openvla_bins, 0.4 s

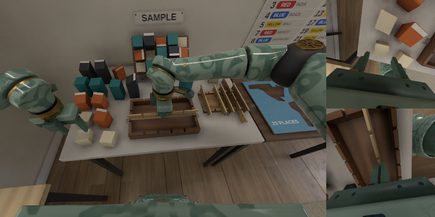R 1 20 526, 0 57 82, 9 82 -57, 4. L -318 75 469, -1 57 82, 99 -11 9, 62. Base. Camera 528, 0 -57 -82

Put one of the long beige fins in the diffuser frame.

128 134 137 128 128 128 0 128 128 128 128 128 128 143 128 128 128
